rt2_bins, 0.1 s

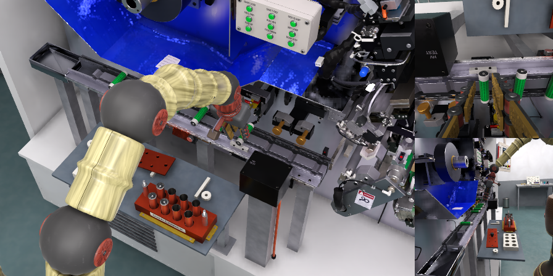R 697 236 215, 32 10 -94, -29 96 0, 28. Base. Camera -29 -457 1428, 42 47 -78, 73 -68 -2

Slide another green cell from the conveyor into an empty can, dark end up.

0 130 128 124 128 128 128 200 128 128 128
